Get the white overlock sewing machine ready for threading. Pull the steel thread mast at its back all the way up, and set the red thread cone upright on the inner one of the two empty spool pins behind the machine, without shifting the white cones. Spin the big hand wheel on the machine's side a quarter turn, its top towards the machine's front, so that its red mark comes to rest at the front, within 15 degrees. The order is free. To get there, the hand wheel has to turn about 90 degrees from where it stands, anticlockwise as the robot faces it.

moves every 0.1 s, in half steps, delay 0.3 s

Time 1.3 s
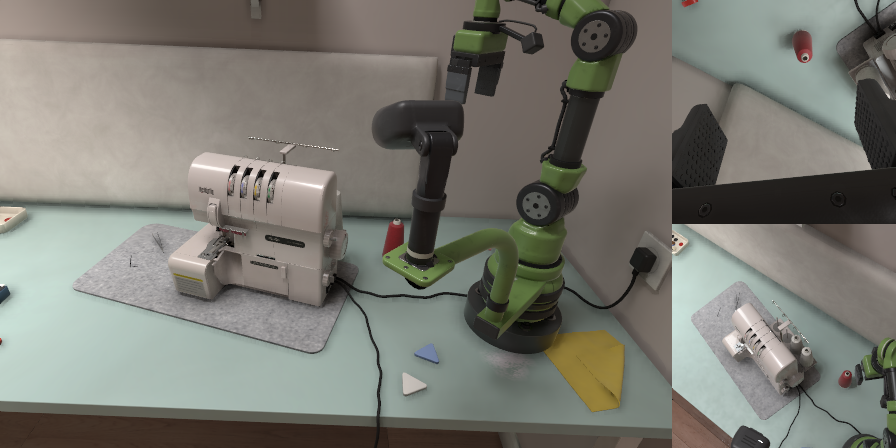C530 R567544448500600500428500431094

hold
R488504500502490502500
R471510502503476507500
R455516502505464509500
R447518502505458511500
R445520502506456513500
R445520502506454513500
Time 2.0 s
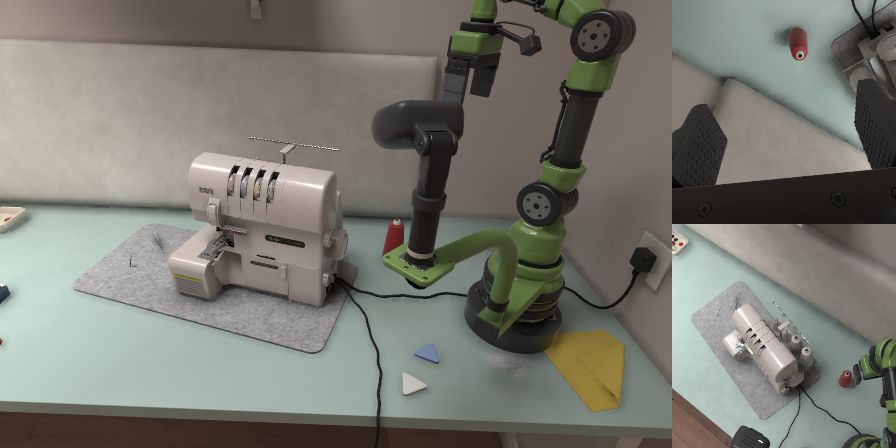C530 R565545448498600501433500426094

R443520500506454513500
R443518500506454513500
R443518500506454513500
R445518502506454513500
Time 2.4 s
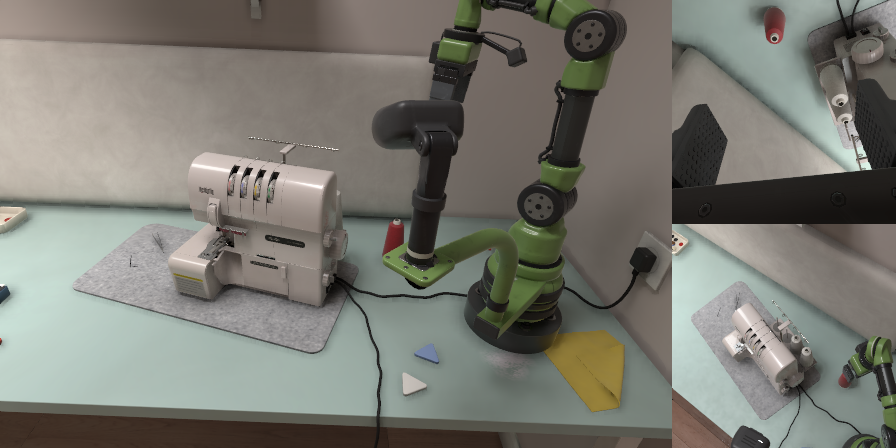C530 R556548449491600503454499411094

R455516502505464511500
R474510500503478507500
hold
hold
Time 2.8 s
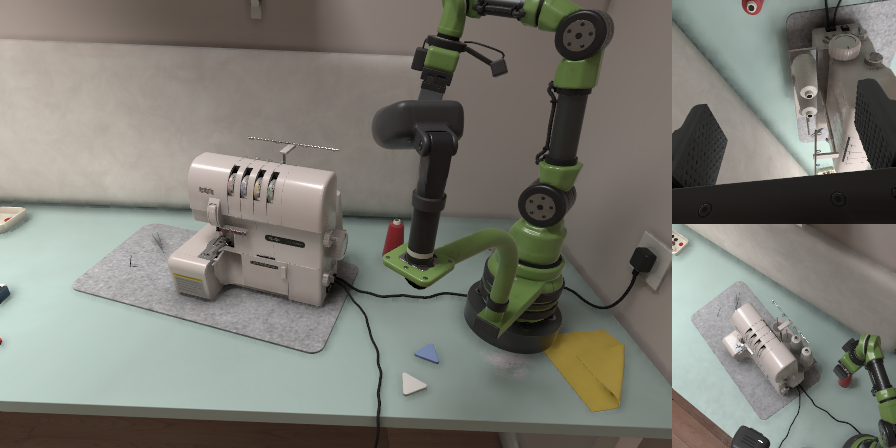C530 R546551449484599503479500402094

hold
R459512506504504515485
R415526512506508529470
R383536515508512540500
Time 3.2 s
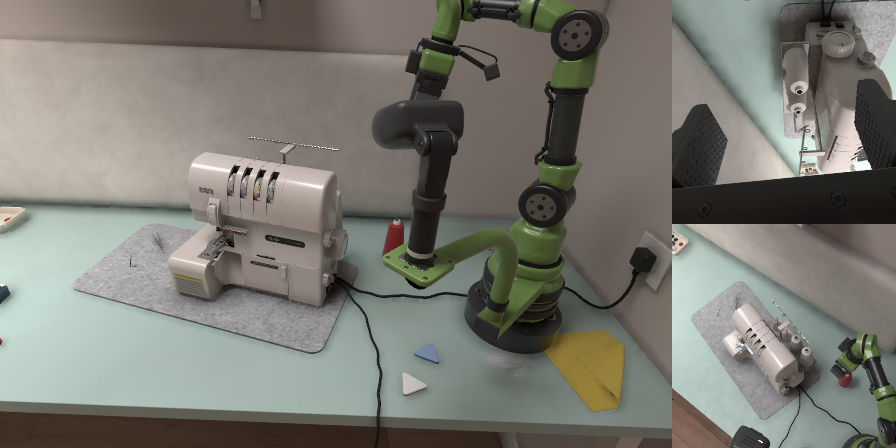C530 R544552449481598503486500401094

R372538516510514544480
R368538515510514546500
R368538515509514548488
R374538516510514546500
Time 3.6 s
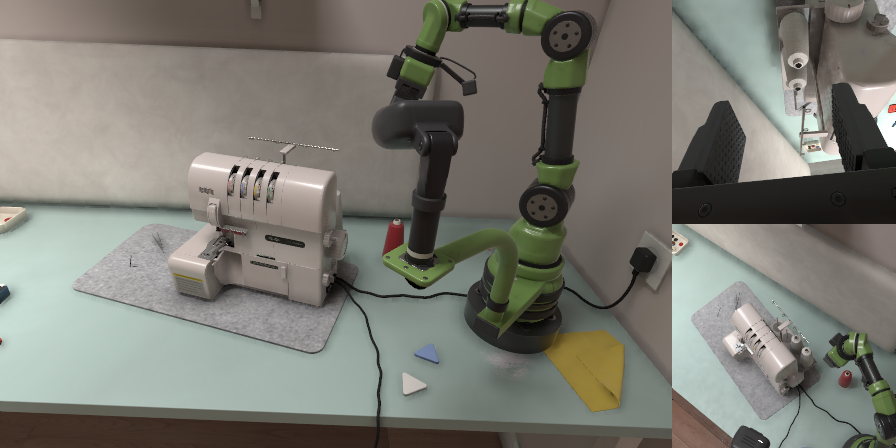C530 R531556451467594507482501402054

R385540516508512540494
R403542514508510531500
R421546513505508523500
R440550511504504515500
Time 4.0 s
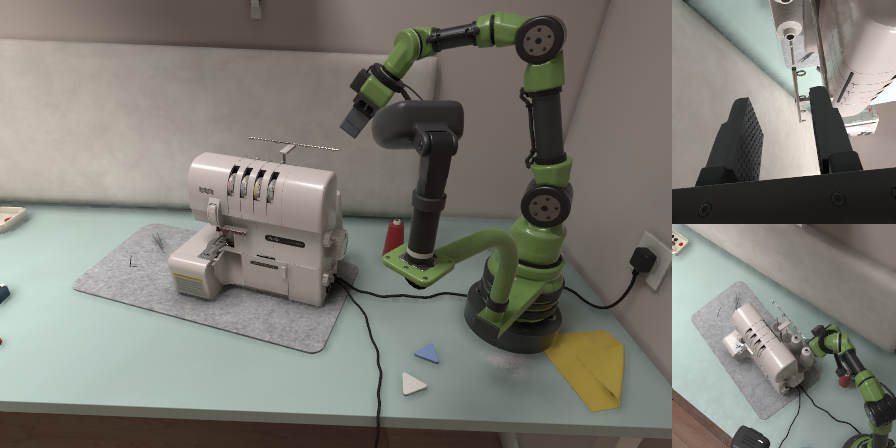C530 R510563453446583516474501404031

R454552511
R471538508
R485522504500500502497
hold
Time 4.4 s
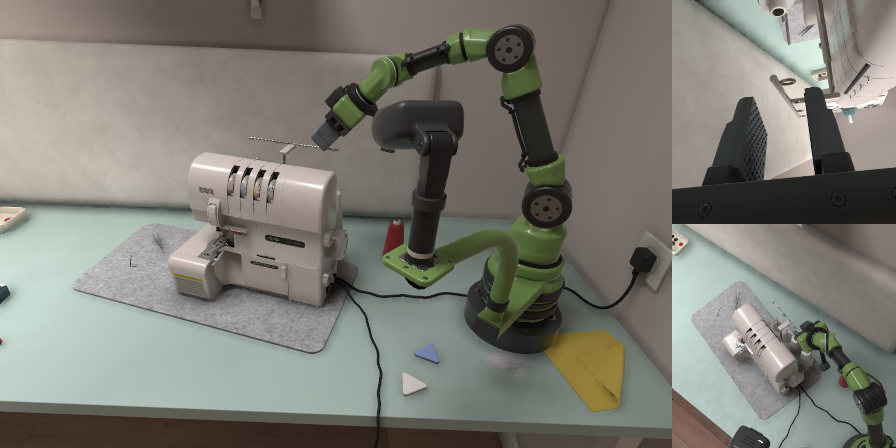C530 R497571455437575520470500405031

hold
hold
hold
hold
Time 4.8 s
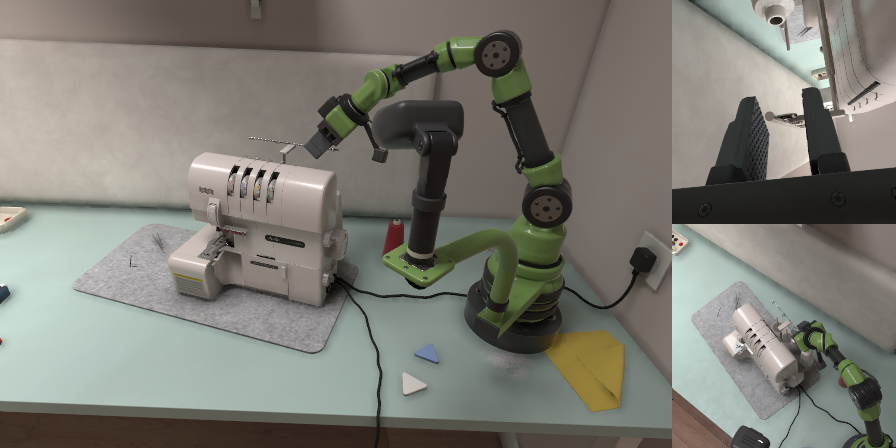C530 R494574456436574520470500405028

hold
R500498500500500500472
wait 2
R500500502
R500486502
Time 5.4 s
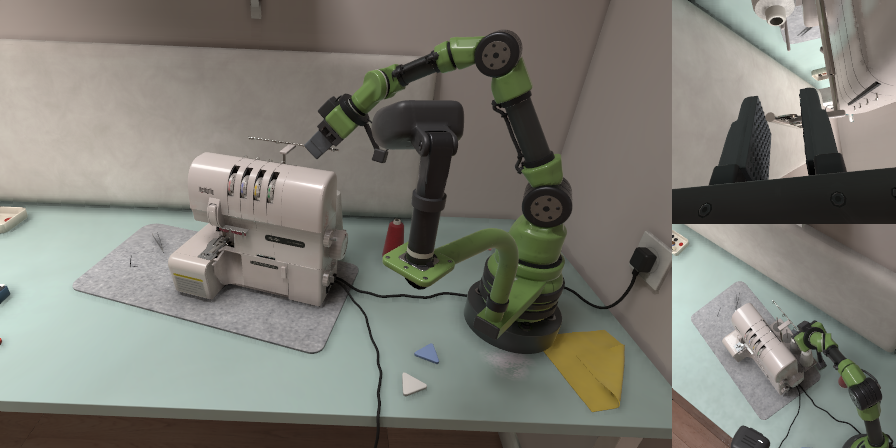C530 R494574456436574520470500405014

R500462502
R500432502
R500406502
R500392502
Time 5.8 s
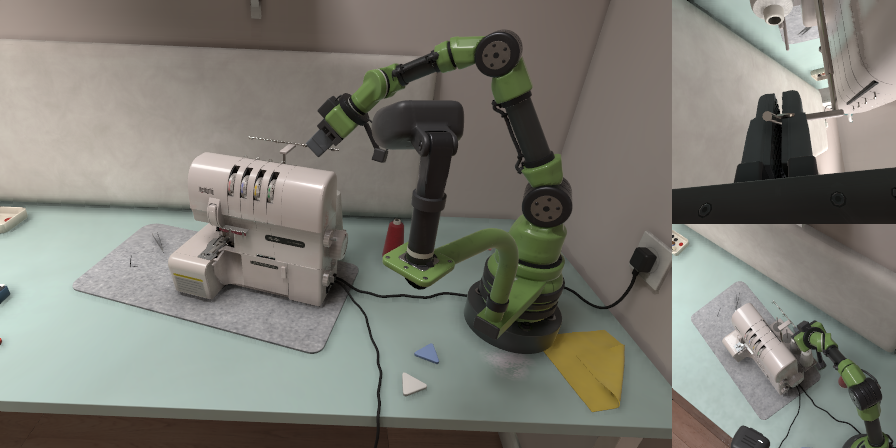C530 R494574456436574520470500405004

R500386502
R500394502
R500408502
R500428502
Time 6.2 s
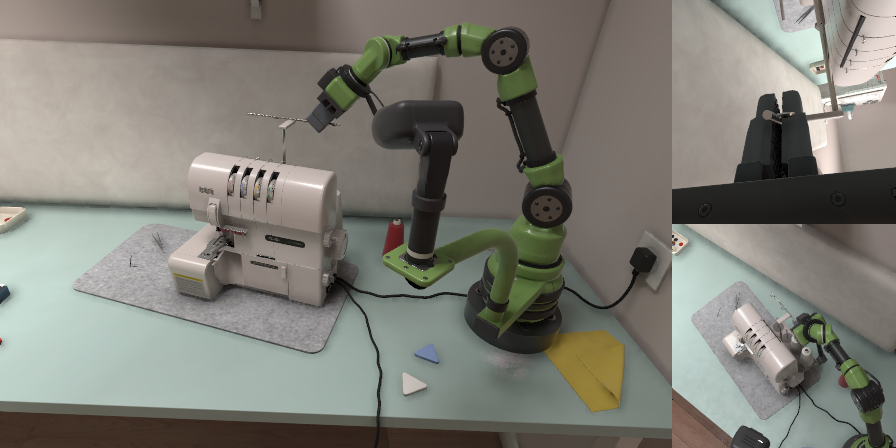C530 R494559456437575519470500405004

R500446502
R500464502
R500478502
hold
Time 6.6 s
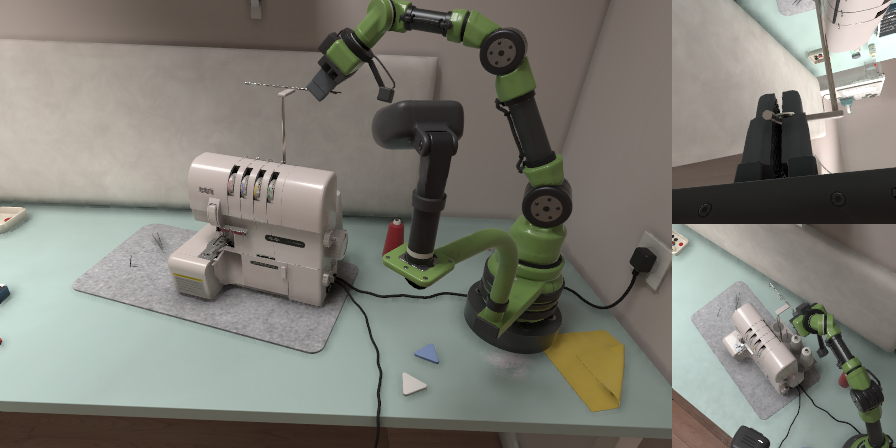C530 R494545456437575520470500405004

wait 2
R502488502502500502540
R502488502502500502540
R502492502502500502540
hold
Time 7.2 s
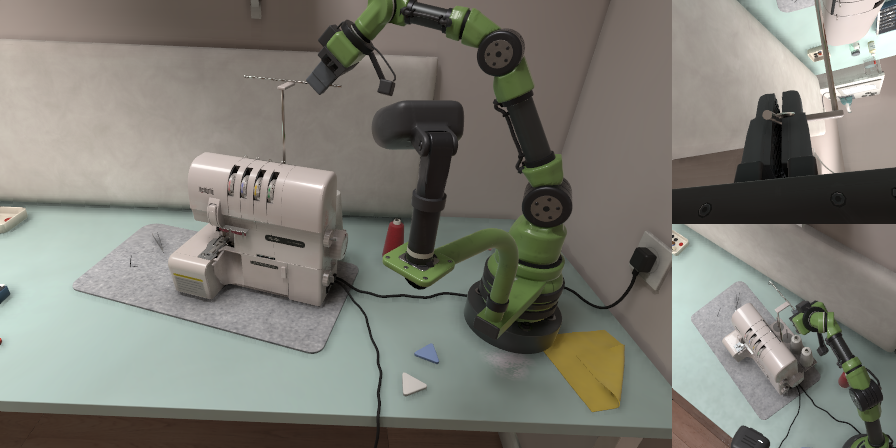C530 R494543456437575519470499405004

hold
hold
hold
hold
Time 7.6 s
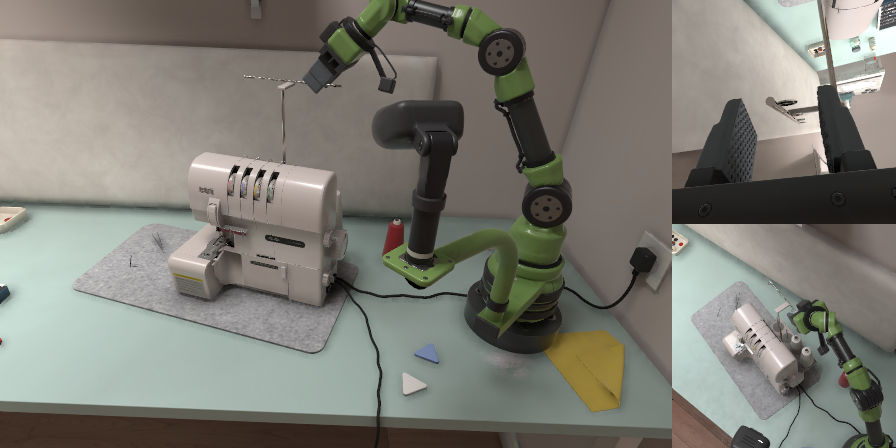C530 R494542456436574520470500405047

R523524493503508494500
R548550487508516489500
R571580484512522488500
R580596489516524490500
R581608498515520494500
R580616506514514500510
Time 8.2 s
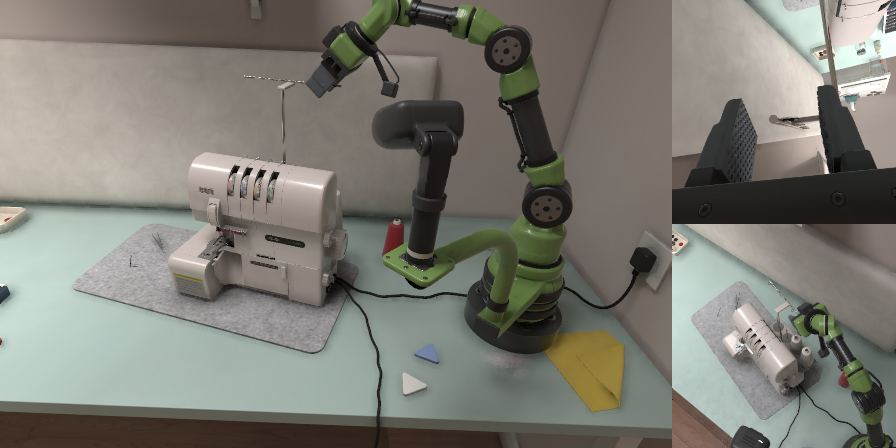C530 R497545456438575524467502406047

R575622511509502505500
R572624517506492511509
R570626520502484512500
R572624523500476512510
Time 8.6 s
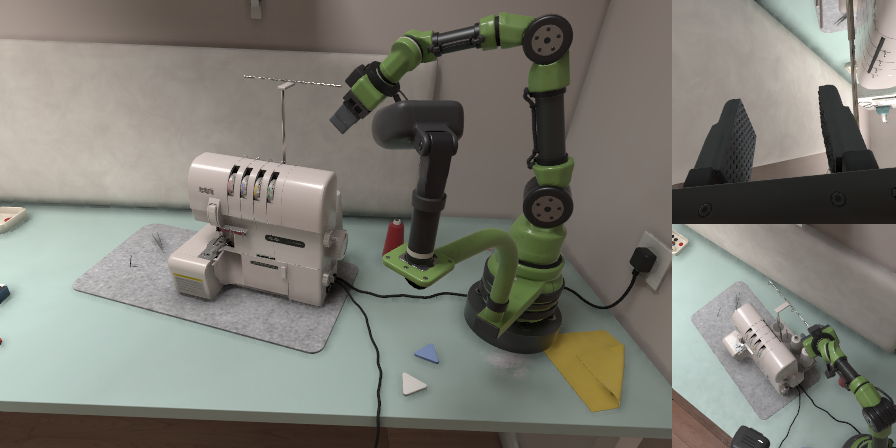C530 R510561455445574538456512411057

R573622523499468508500
R578616521495462505500
R584608518491458505500
R590598517489454505500
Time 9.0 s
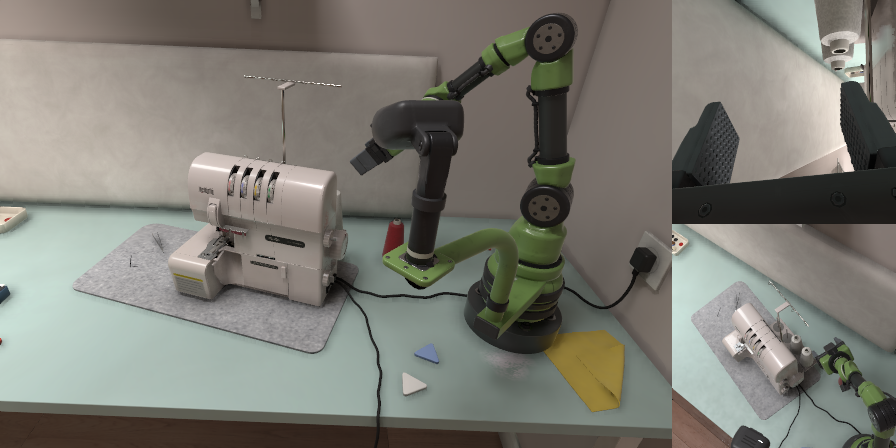C530 R522582459437569536461512409076

R593586512487454504500
R590574509488454502500
R576556507490462503500
R558540504492470501500
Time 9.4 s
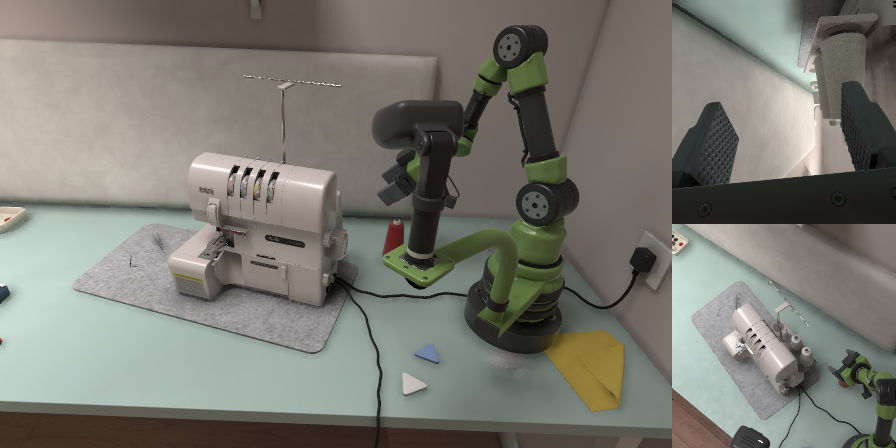C530 R536601463429568518483508402076

R536524503
R518512503498492500500
hold
hold
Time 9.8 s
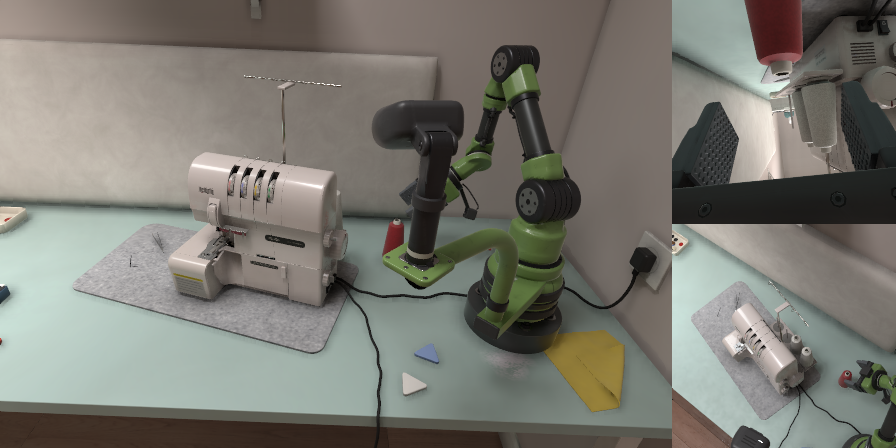C530 R549611463426567496506501400076

hold
hold
hold
R498498502
hold
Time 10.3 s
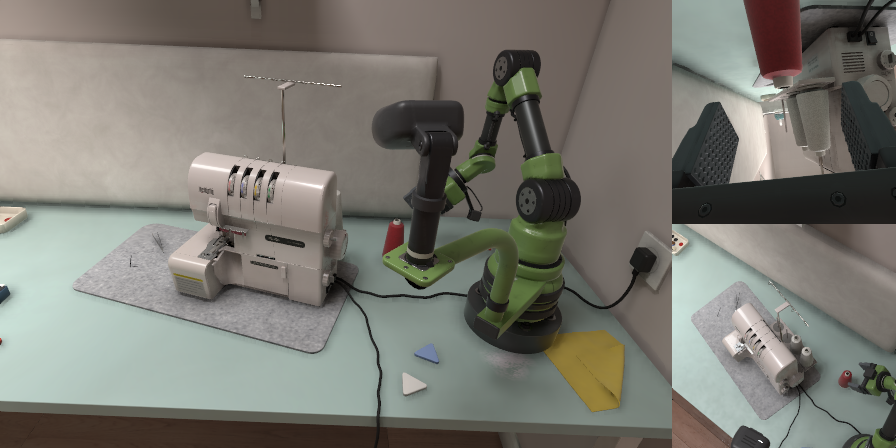C530 R551613464426567493509500400076

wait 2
R484514500500500500496
R470526498500500500492
R458536496
R456538496500500500496
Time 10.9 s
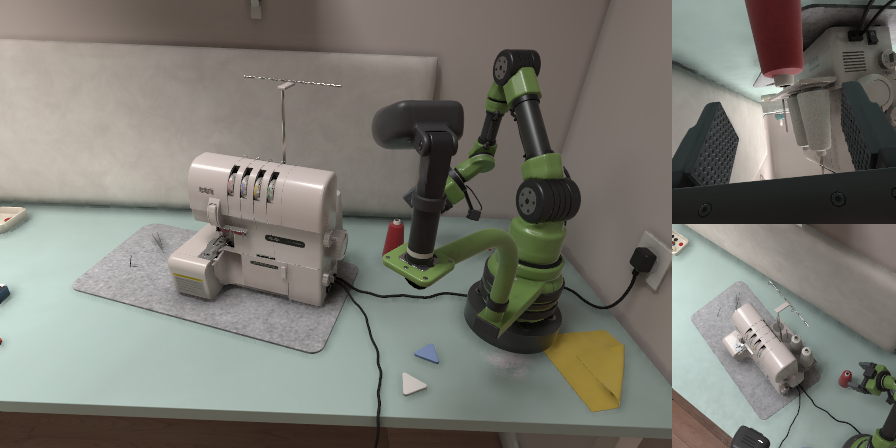C530 R551612464426567493509500400076

R456540496
R458538496
R470528498
R484514500
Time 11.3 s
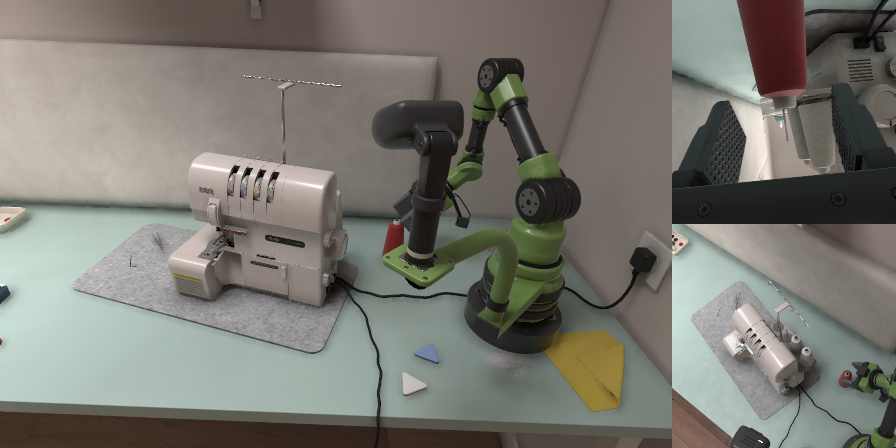C530 R544618463426567493509500400064

hold
R498500500500500500460
R500500500500500500460
R500500500500500500460
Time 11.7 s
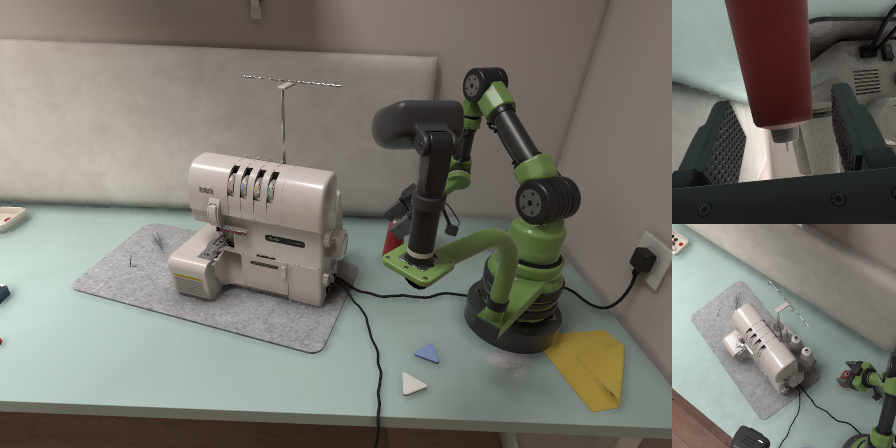C530 R540622463426567493509500400064

R500500500500500500462
hold
hold
R500478500
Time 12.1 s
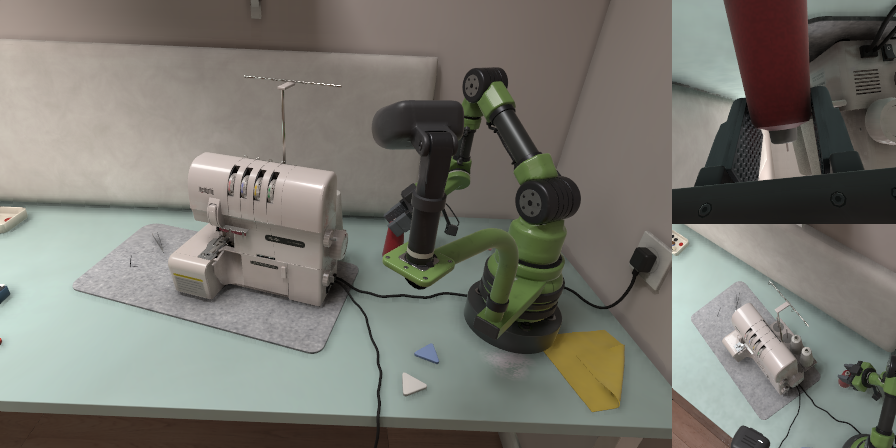C530 R539622463426567493509500400038

R496458501
R476438511500498500500
R449432519500494500500
R419428529500492500500
R398428536502492500500
R385428538502492502500
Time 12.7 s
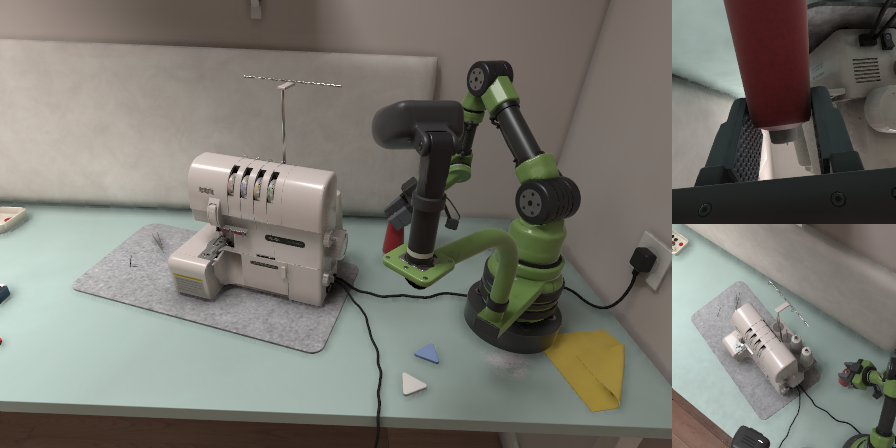C530 R539617463426567493509500400038

R377430539500492502500
R374432534500492502500
R372432530500492502500
R372432522500492502500
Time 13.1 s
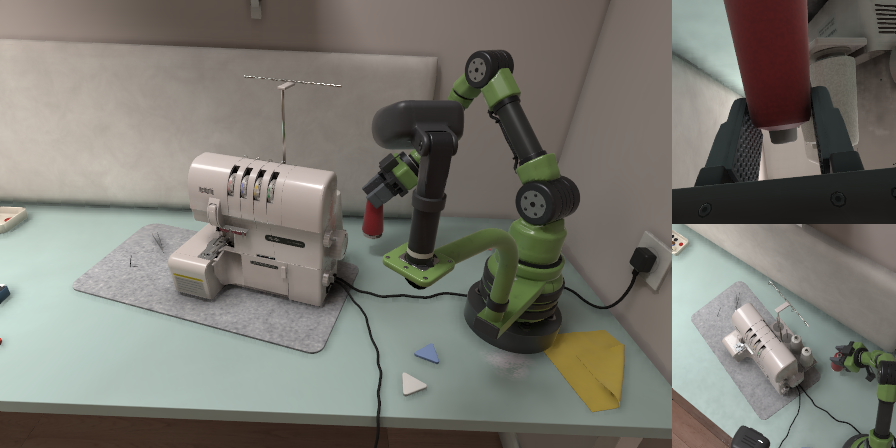C530 R524606469427567490514500401038

R371432514500494502500
R377432498500494502500
R383430485
R392428464502496502500
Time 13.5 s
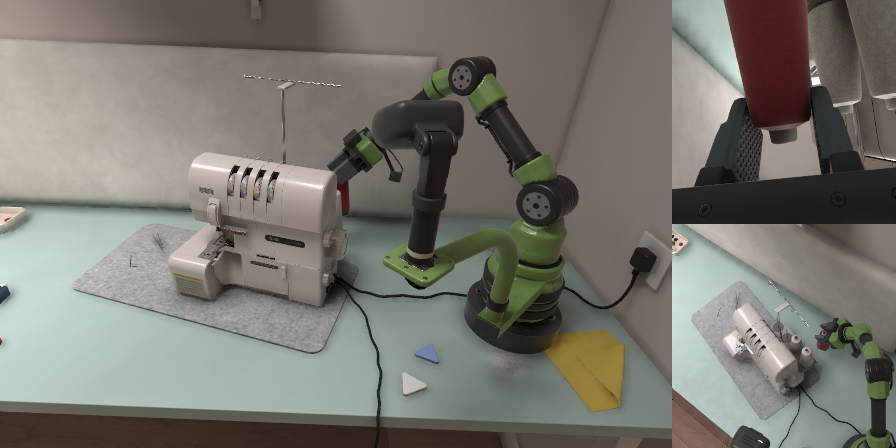C530 R503595474427567485519500402038

R403426445
R424432436500496502500
R449444436500496500500
R472464454
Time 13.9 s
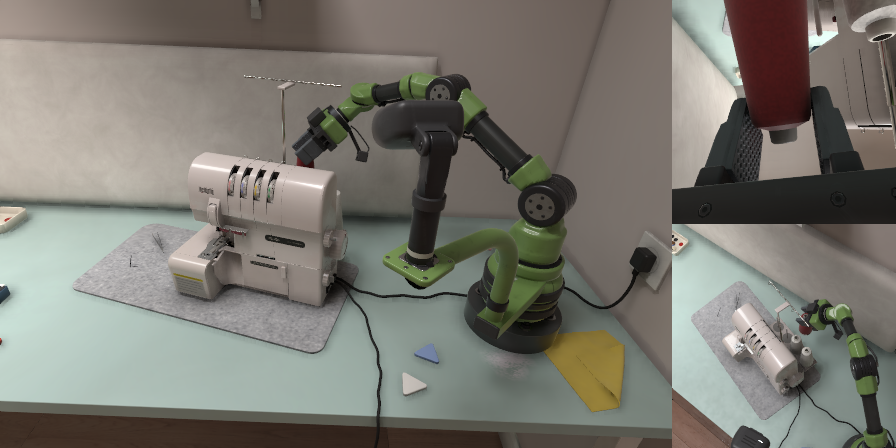C530 R483583472428567483522500403038

hold
hold
R500498498
hold
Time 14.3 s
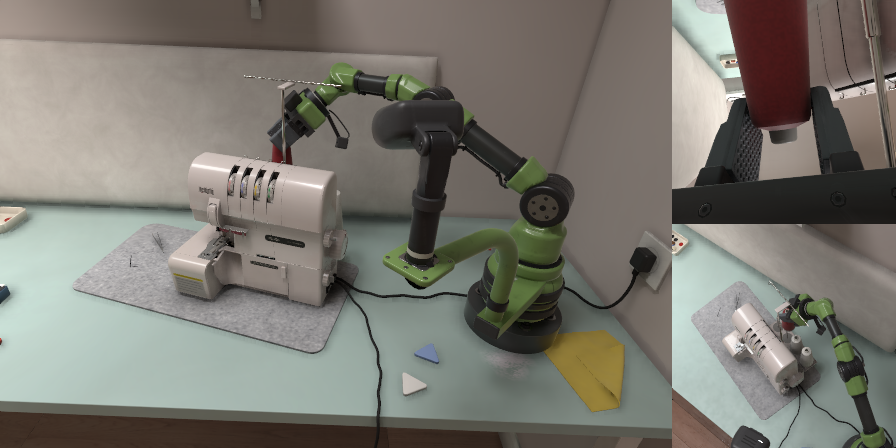C530 R473573463428567482524501403038

hold
hold
R500520500
R500540500
R500564500
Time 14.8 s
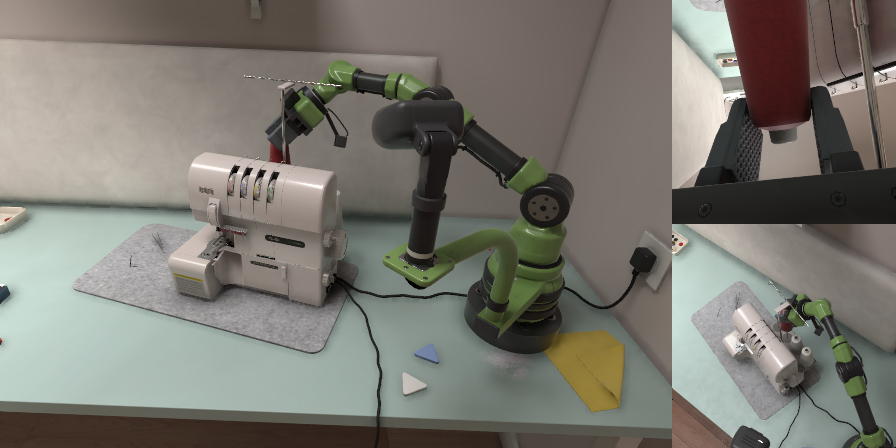C530 R472572461428567482525500403038

R500574500
R500582500
R500582500
R500574500
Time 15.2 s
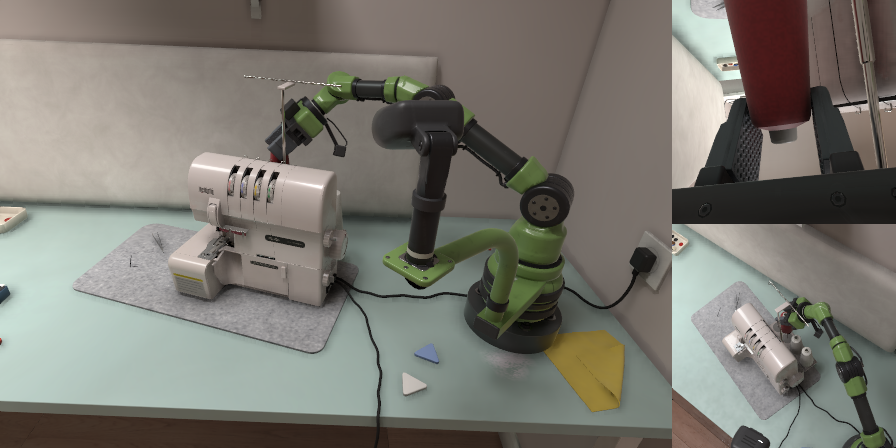C530 R472579461428567482525501403038

R502564500
R502548500
R502534500
R500520500
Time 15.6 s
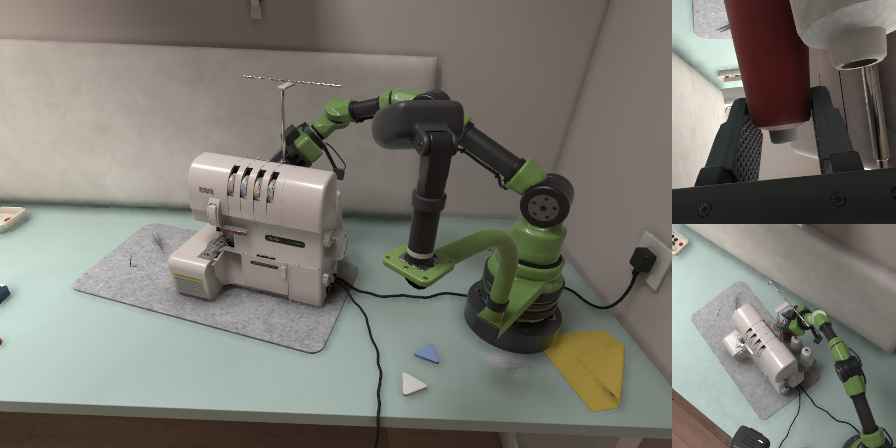C530 R472592461428567482525501403038

hold
hold
hold
hold
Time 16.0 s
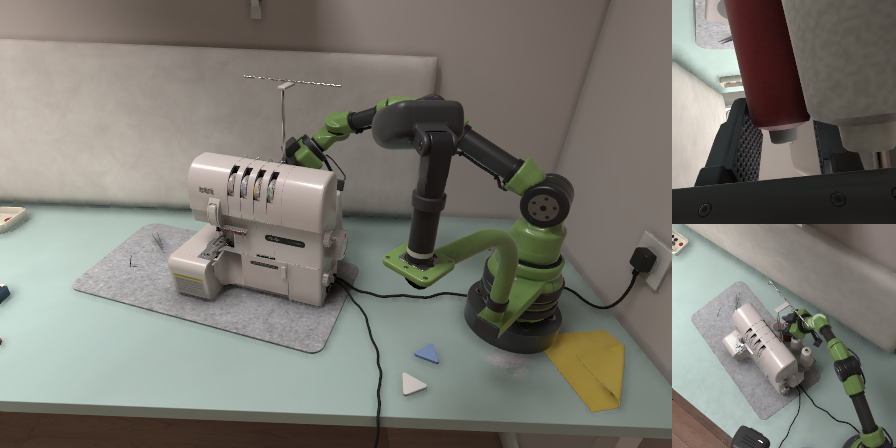C530 R472598461428567482525501403038

R500498500498500500515
R500498500498500500509
hold
hold
hold
